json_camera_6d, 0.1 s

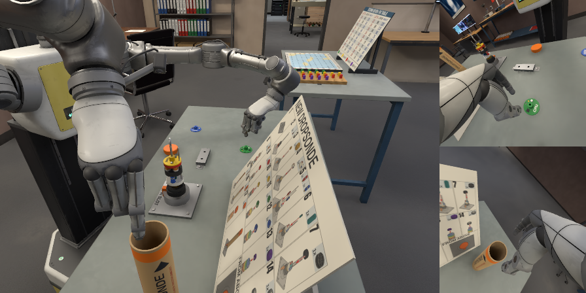R -115 80 361, 2 85 52, 32 49 -81, 48, tips 11 7 134, 16 95 135, 7 47 80, -11 43 71. L 120 -56 1007, -9 80 59, 82 -28 50, 17, tips 15 -28 134, 17 -75 135, 7 -47 80, -11 -43 71. Base. Camera 566, -1 -86 -52
{"right": {"position": [-0.115, 0.080, 0.361], "rotation": [0.946, -0.183, 0.268, 0.324, 0.486, -0.812], "gripper": 0.048, "thumb": [0.011, 0.007, 0.134], "index": [0.016, 0.095, 0.135], "middle": [0.007, 0.047, 0.080], "ring": [-0.011, 0.043, 0.071]}, "left": {"position": [0.120, -0.056, 1.007], "rotation": [-0.568, -0.532, 0.629, 0.818, -0.281, 0.502], "gripper": 0.017, "thumb": [0.015, -0.028, 0.134], "index": [0.017, -0.075, 0.135], "middle": [0.007, -0.047, 0.080], "ring": [-0.011, -0.043, 0.071]}, "base": [0.000, 0.000, 0.000]}

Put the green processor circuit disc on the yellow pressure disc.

{"right": {"position": [-0.114, 0.080, 0.361], "rotation": [0.946, -0.183, 0.269, 0.324, 0.485, -0.812], "gripper": 0.048, "thumb": [0.011, 0.007, 0.134], "index": [0.016, 0.095, 0.135], "middle": [0.006, 0.047, 0.080], "ring": [-0.011, 0.043, 0.071]}, "left": {"position": [0.120, -0.055, 1.009], "rotation": [-0.568, -0.533, 0.628, 0.818, -0.283, 0.501], "gripper": 0.017, "thumb": [0.015, -0.028, 0.134], "index": [0.017, -0.075, 0.135], "middle": [0.006, -0.047, 0.080], "ring": [-0.011, -0.044, 0.071]}, "base": [0.000, 0.000, 0.000]}
